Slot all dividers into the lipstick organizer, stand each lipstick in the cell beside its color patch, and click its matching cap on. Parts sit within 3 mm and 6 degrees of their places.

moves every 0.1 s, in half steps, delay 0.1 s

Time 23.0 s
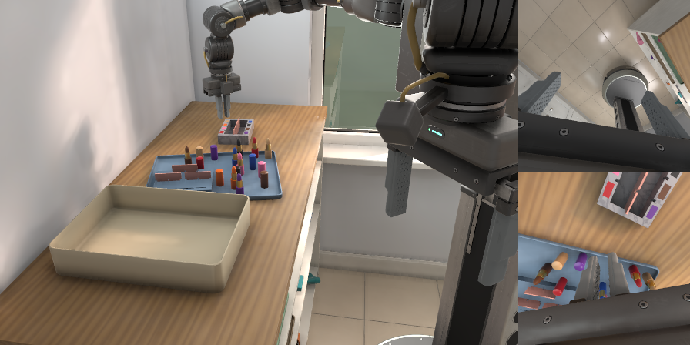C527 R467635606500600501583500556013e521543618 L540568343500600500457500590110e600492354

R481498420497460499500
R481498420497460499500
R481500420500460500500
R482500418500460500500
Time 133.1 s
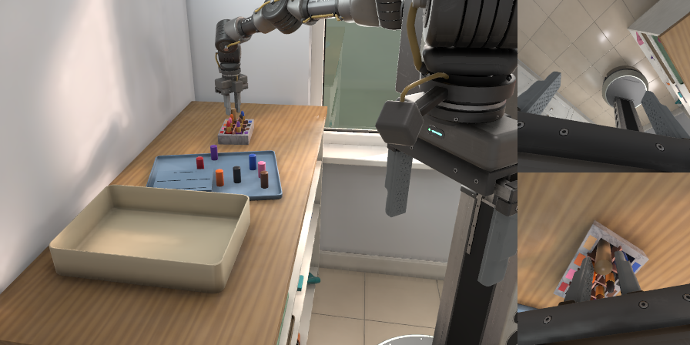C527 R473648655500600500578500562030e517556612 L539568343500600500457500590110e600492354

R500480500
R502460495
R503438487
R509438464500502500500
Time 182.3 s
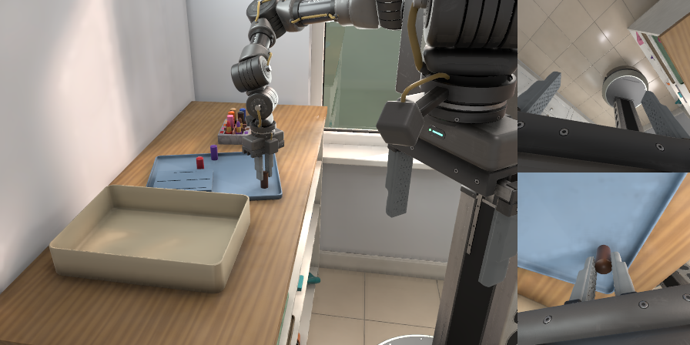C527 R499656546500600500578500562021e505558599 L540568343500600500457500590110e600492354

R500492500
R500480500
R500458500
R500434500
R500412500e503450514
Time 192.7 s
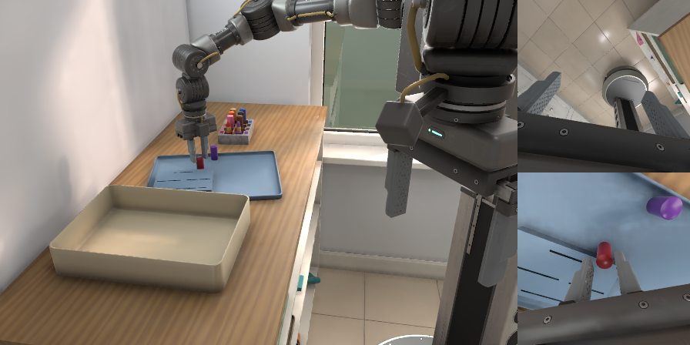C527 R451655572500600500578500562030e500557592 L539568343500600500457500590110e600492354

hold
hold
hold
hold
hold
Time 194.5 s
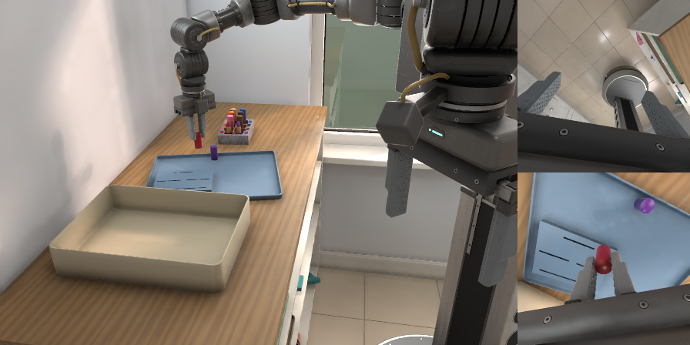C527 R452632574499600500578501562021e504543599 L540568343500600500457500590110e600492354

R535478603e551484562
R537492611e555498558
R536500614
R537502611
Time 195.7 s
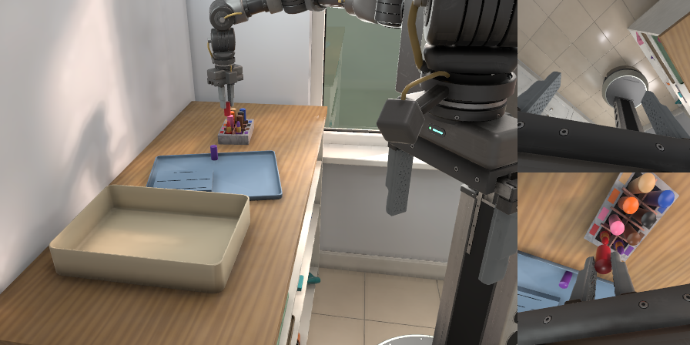C527 R470634630500600499578500562021e526544621 L540568343500600500457500590110e600492354

R499510498
hold
R502500499
hold
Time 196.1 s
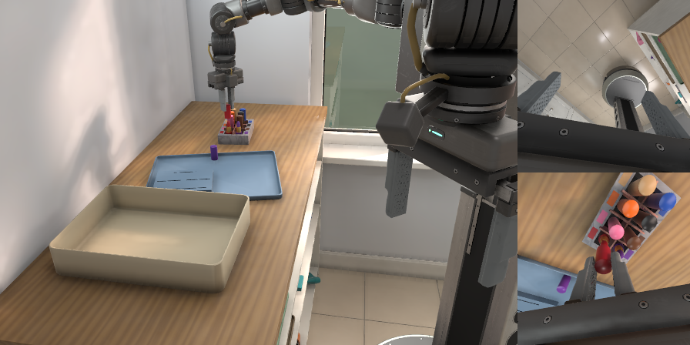C527 R470636630500600500578500562021e526545621 L540568343500600500457500590110e600492354

hold
hold
hold
R499498498
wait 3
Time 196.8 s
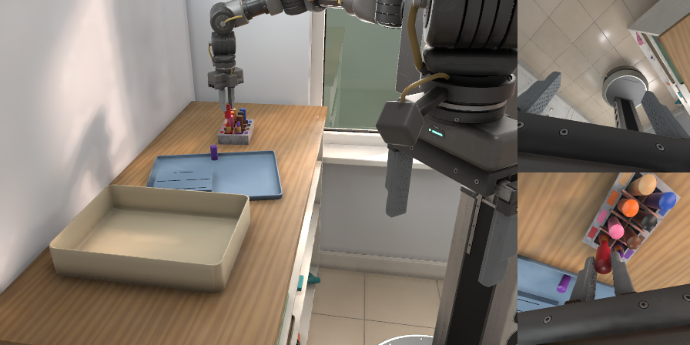C527 R470636630500600500578500562021e526545621 L540568343500600500457500590110e600492354

R500514500
R500530500
R501544502
R501544502
R501540502
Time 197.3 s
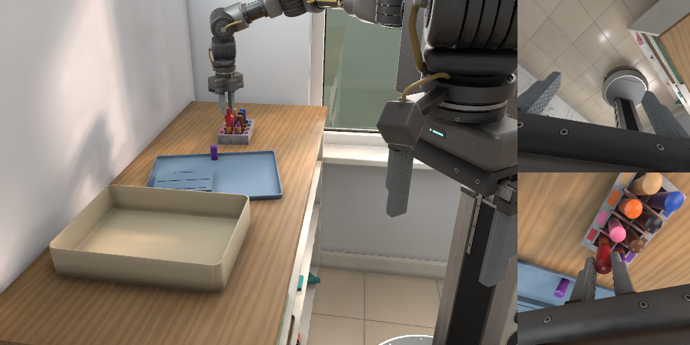C527 R470642630500600500578500562021e524547620 L540568343500600500457500590110e600492354

R500532500
R500528500
R502526499
R502522499
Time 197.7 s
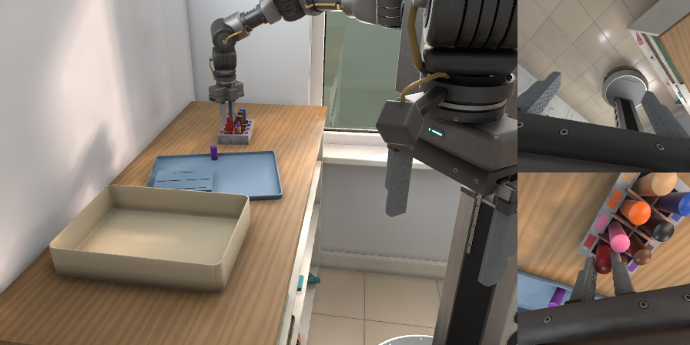C527 R470648630500600500578500562021e522548618 L540568343500600500457500590110e600492354

R499522498
R500524500
R498520501
R498504501
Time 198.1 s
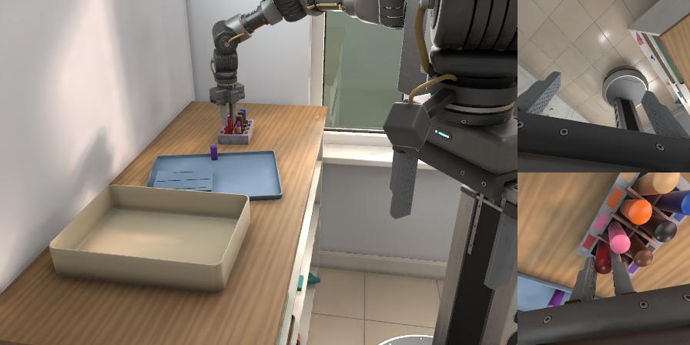C527 R470649630499600501579501562021e522549618 L541568342500600500457500590110e600492354

R498490501
R498486501
hold
hold
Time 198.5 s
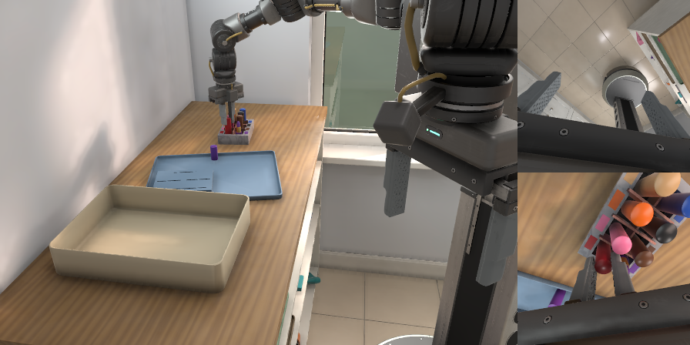C527 R469647630500600499578500562021e523548619 L539568344500600500457500590110e600492354

hold
hold
hold
hold
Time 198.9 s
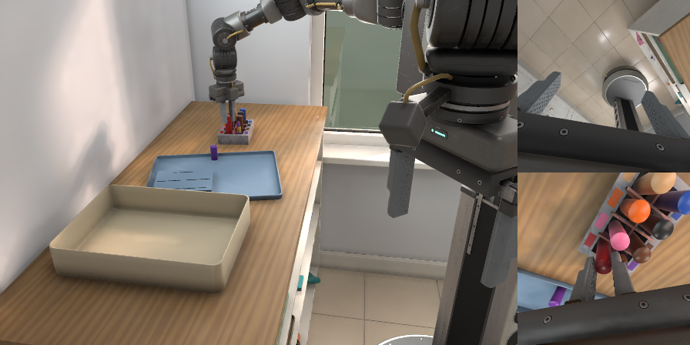C527 R470647630500600500578500562021e523548619 L540568343500600500457500590110e600492354

hold
R504504498
R503510496
R503510496
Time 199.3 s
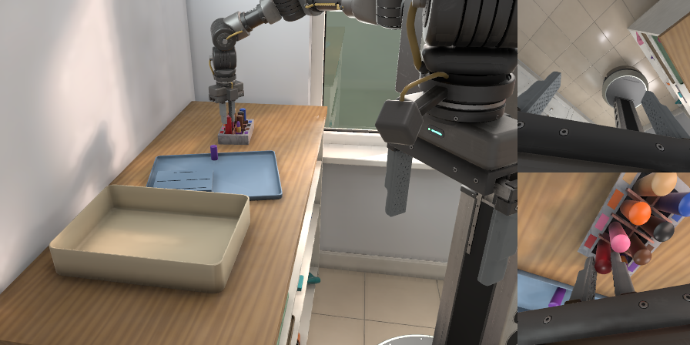C527 R470648630500600500578500562021e523548619 L540568343500600500457500590110e600492354

hold
hold
hold
hold
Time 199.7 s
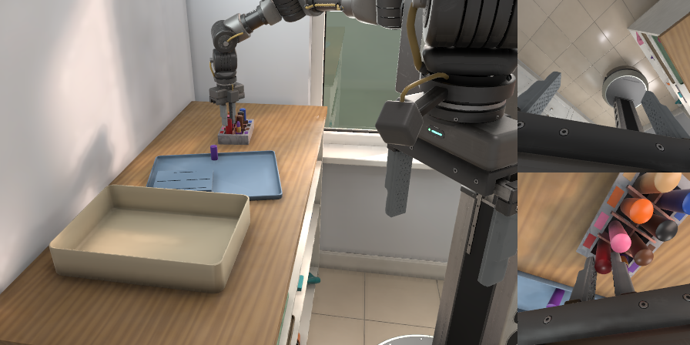C527 R470648629500600500578500562021e523548619 L540568343500600500457500590110e600492354

R500500500502500499510
R500500500502500499509
R500500500500500500500
R500500500
R500492500
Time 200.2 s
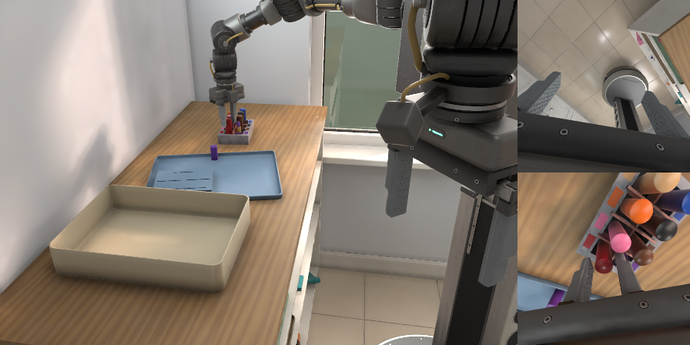C527 R470649629500600500578500562030e523548619 L539568343500600500457500590110e600492354

R500480500
R500460496
R497438488
R490436465
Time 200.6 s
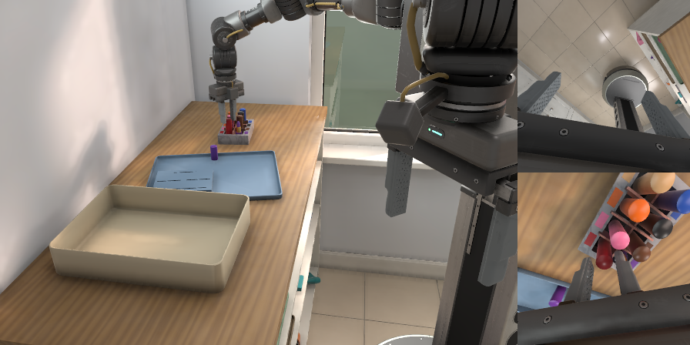C527 R470643629500600500578500562030e525546620 L539568343500600500457500590110e600492354

R482454435
R477476411
R471490401
R471500401e465492470
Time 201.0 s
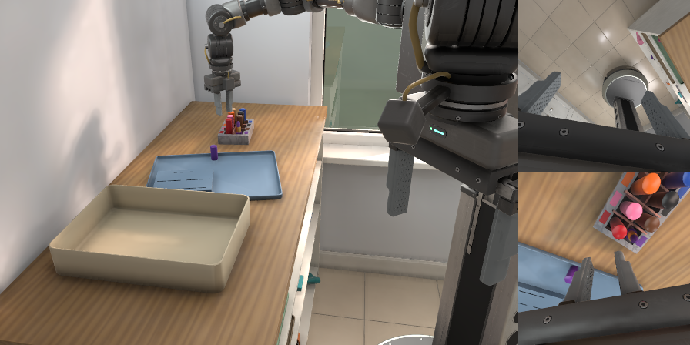C527 R466635616500600500578500562030e522545618 L540568343500600500457500590110e600492354

R473506400
R477514413
R481524429
R489528454
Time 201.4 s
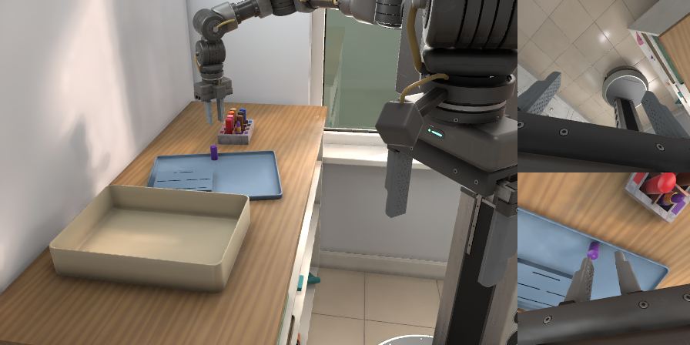C527 R461637597500600500578500562030e514544612 L540568343500600500457500590110e600492354

R494526478
R497518495
R500508500
hold
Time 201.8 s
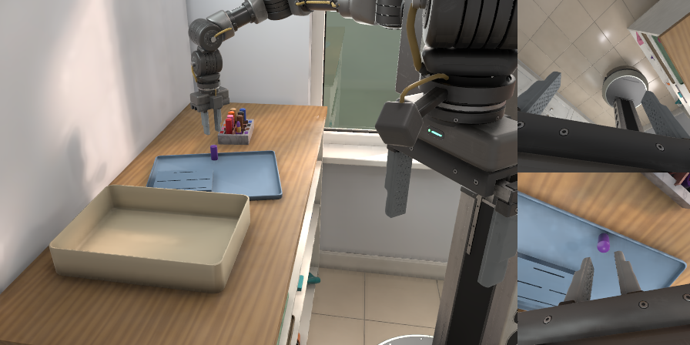C527 R460641593500600500578500562030e512546609 L539568343500600500457500590110e600492354

hold
hold
R500524500
R500550500
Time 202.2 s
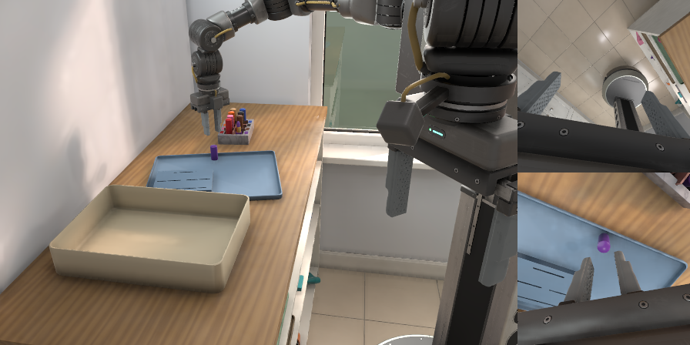C527 R460641593500600500578500562030e512546609 L540568343500600500457500590110e600492354

R501566502
R498562501
R500548500
R500530500
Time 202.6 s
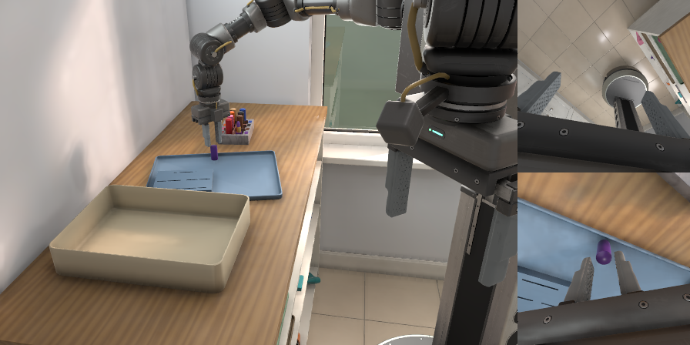C527 R460654593500600500578500562030e509552606 L539568343500600500457500590110e600492354

R502514499
hold
hold
hold
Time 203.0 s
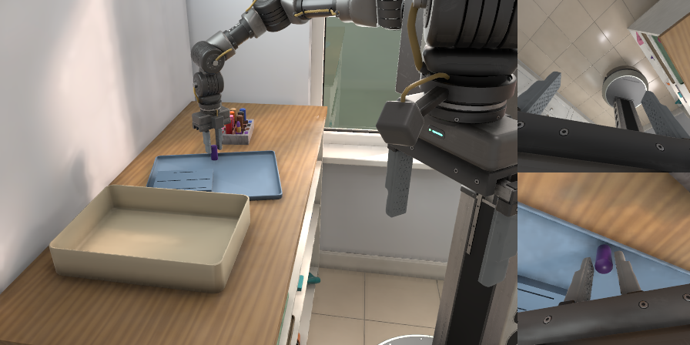C527 R460656593500600500578500562030e509552606 L540568343500600500457500590110e600492354

R498500501500500500470
hold
hold
hold
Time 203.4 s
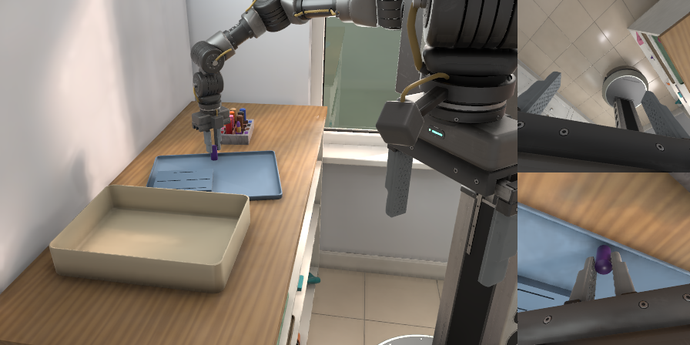C527 R460656593500600500578500562021e509552605 L540568343500600500457500590110e600492354

R502496499
R502486499
R500470500
R500444500
R500422500
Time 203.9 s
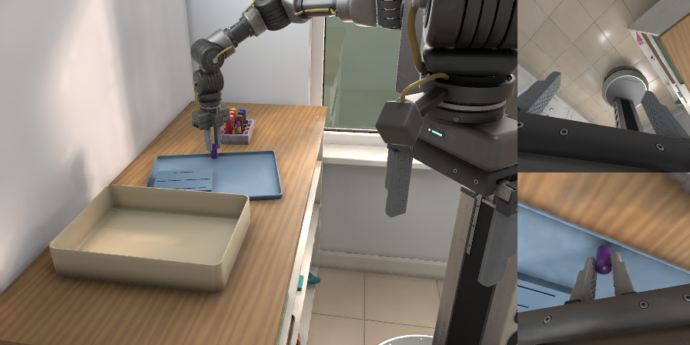C527 R460653593500600500578500562021e510550607 L539568343500600500457500590110e600492354

R502400504
R507394510
R526416543
R543452579
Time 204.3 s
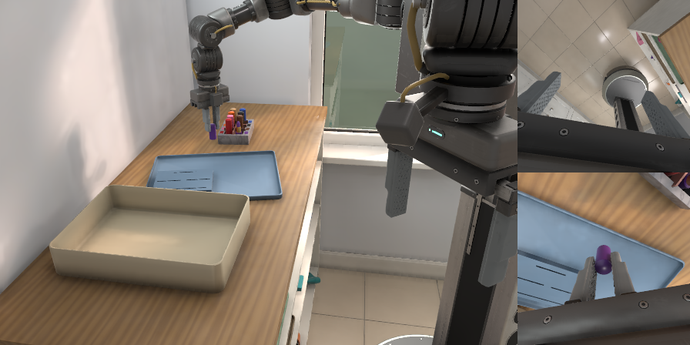C527 R460634594499600500578501562021e516543613 L540568343500600500457500590110e600492354

R556482604
R556494610
R556504610
R555510602
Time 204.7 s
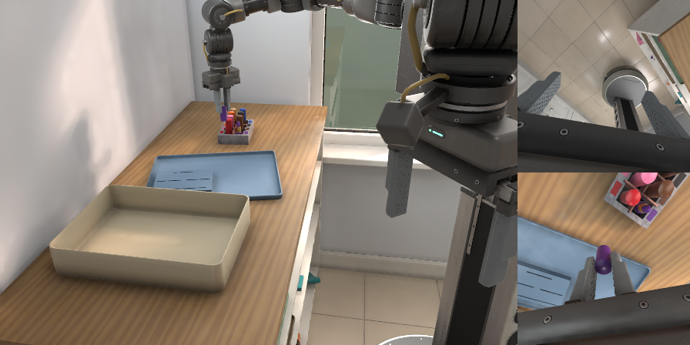C527 R471630614500600500578500562021e529544624 L540568343500600500457500590110e600492354

R542518577
R526524549
R511526523
R504520509
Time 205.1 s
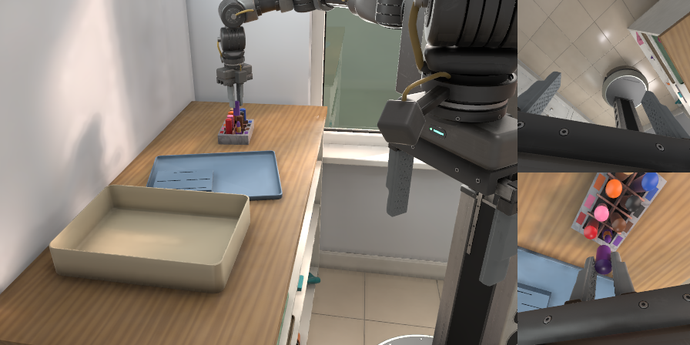C527 R478633628500600500578500562021e535545627 L540568343500600500457500590110e600492354

R500510500
hold
R502500499
hold
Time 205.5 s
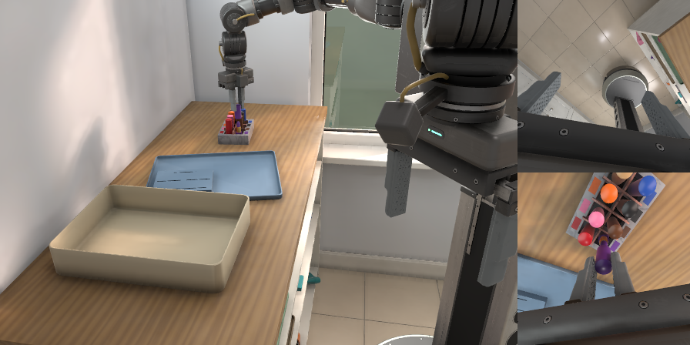C527 R478636629500600500578500562021e535545627 L539568343500600500457500590110e600492354

hold
hold
R498516501
R498532501
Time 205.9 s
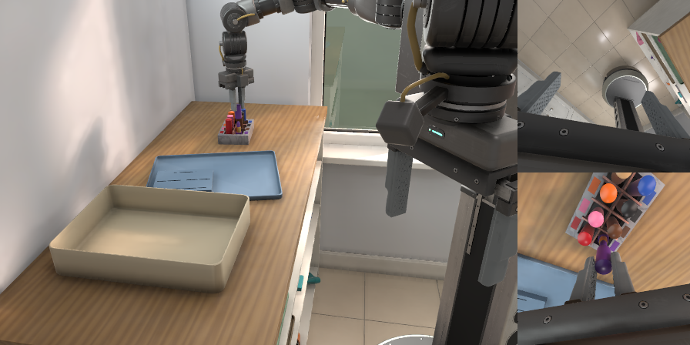C527 R478636629500600500578500562021e535545627 L540568343500600500457500590110e600492354

R498542501
R498542501
R500538500
R500534500
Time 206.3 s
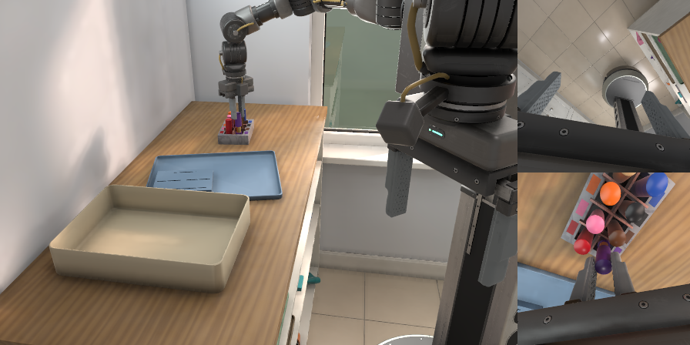C527 R478645629500600500578500562021e532546625 L539568343500600500457500590110e600492354

R502530499
R499526498
R500522500
R500522500
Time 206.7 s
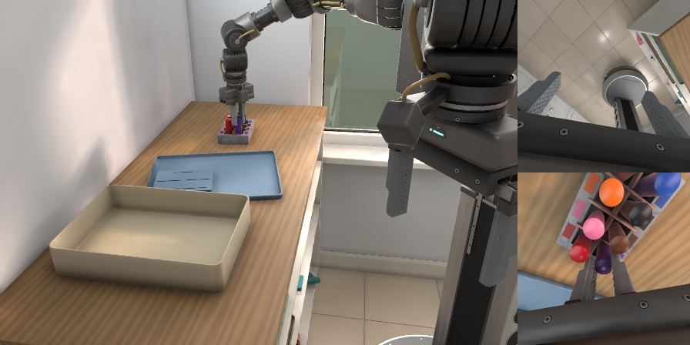C527 R478649629500600501578500562021e530547624 L540568343500600500457500590110e600492354

R500524500
R499522503
R499506503
R499490503
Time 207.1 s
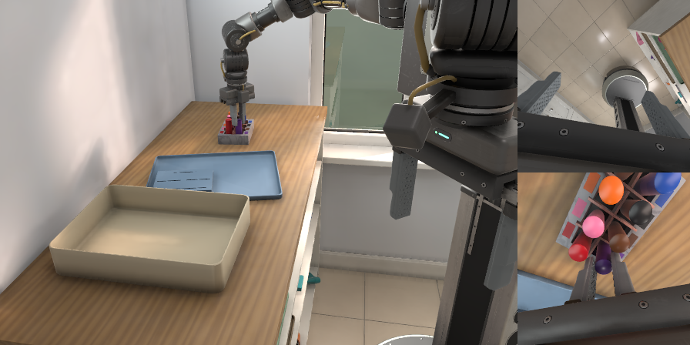C527 R478648629500600500578500562021e530547624 L540568343500600500457500590110e600492354

R499486503
hold
hold
hold
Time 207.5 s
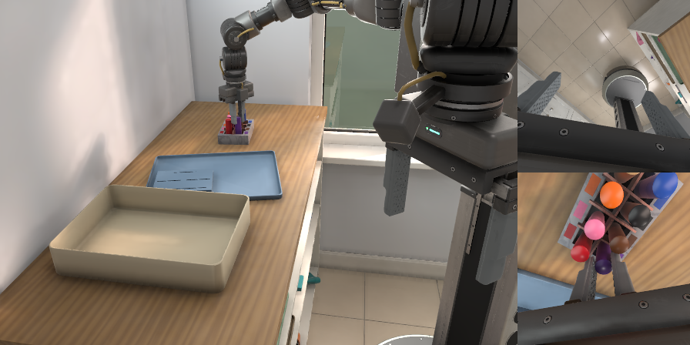C527 R478647629500600500578500562021e531547625 L540568343500600500457500590110e600492354

hold
hold
R500508500
R502512499
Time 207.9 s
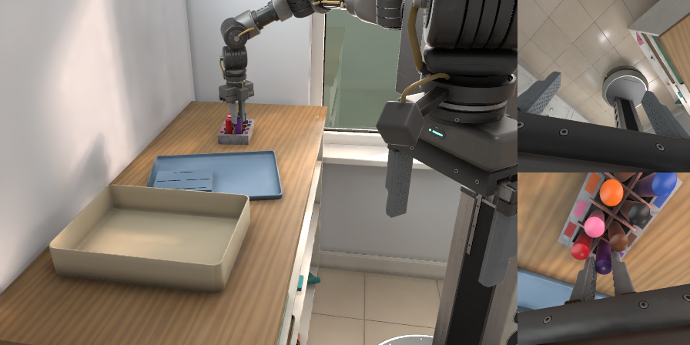C527 R478647629500600500578500562021e531547624 L539568343500600500457500590110e600492354

R501510497
hold
hold
hold
